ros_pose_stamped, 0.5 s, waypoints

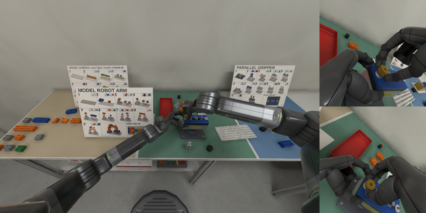R 477 -148 991, -1 0 -100, 100 8 -1, 18, tips 14 29 124, 24 61 125, 7 61 125, -10 40 61, -21 40 55. L 477 -148 953, 0 -98 -21, -100 0 0, 53, tips 15 -12 124, 24 -80 125, 6 -80 126, -10 -42 56, -22 -42 51. Base. Head 0 45. Camera 74 -2 1469, 71 0 -71, 0 -100 0
right_pose: {position: {x: 0.4768, y: -0.1482, z: 0.9906}, orientation: {x: -0.679, y: -0.734, z: 0.001, w: 0.003}}
right_gripper: {position: 0.0175}
right_thumb: {thumb_x: 0.0143, thumb_y: 0.0286, thumb_z: 0.1242}
right_index: {index_x: 0.0241, index_y: 0.0614, index_z: 0.1254}
right_middle: {middle_x: 0.0065, middle_y: 0.0609, middle_z: 0.1247}
right_ring: {ring_x: -0.0096, ring_y: 0.0400, ring_z: 0.0611}
right_little: {little_x: -0.0211, little_y: 0.0399, little_z: 0.0549}
left_pose: {position: {x: 0.4769, y: -0.1477, z: 0.9528}, orientation: {x: 0.550, y: -0.552, z: 0.442, w: 0.444}}
left_gripper: {position: 0.0527}
left_thumb: {thumb_x: 0.0152, thumb_y: -0.0121, thumb_z: 0.1242}
left_index: {index_x: 0.0235, index_y: -0.0799, index_z: 0.1254}
left_middle: {middle_x: 0.0063, middle_y: -0.0797, middle_z: 0.1255}
left_ring: {ring_x: -0.0100, ring_y: -0.0421, ring_z: 0.0561}
left_little: {little_x: -0.0216, little_y: -0.0416, little_z: 0.0507}
base: {forward: 0.0000, left: 0.0000, turn_left: 0.000}
head: {pan: 0.001, tilt: 0.784}

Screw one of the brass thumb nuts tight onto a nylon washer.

right_pose: {position: {x: 0.4773, y: -0.1467, z: 0.9908}, orientation: {x: -0.722, y: -0.692, z: 0.001, w: 0.002}}
right_gripper: {position: 0.0209}
right_thumb: {thumb_x: 0.0139, thumb_y: 0.0272, thumb_z: 0.1245}
right_index: {index_x: 0.0242, index_y: 0.0630, index_z: 0.1256}
right_middle: {middle_x: 0.0066, middle_y: 0.0633, middle_z: 0.1250}
right_ring: {ring_x: -0.0096, ring_y: 0.0400, ring_z: 0.0615}
right_little: {little_x: -0.0212, little_y: 0.0399, little_z: 0.0554}
left_pose: {position: {x: 0.4770, y: -0.1472, z: 0.9526}, orientation: {x: 0.550, y: -0.552, z: 0.442, w: 0.445}}
left_gripper: {position: 0.0380}
left_thumb: {thumb_x: 0.0162, thumb_y: -0.0275, thumb_z: 0.1223}
left_index: {index_x: 0.0227, index_y: -0.0709, index_z: 0.1245}
left_middle: {middle_x: 0.0061, middle_y: -0.0730, middle_z: 0.1243}
left_ring: {ring_x: -0.0102, ring_y: -0.0423, ring_z: 0.0558}
left_little: {little_x: -0.0212, little_y: -0.0416, little_z: 0.0506}
head: {pan: 0.000, tilt: 0.784}
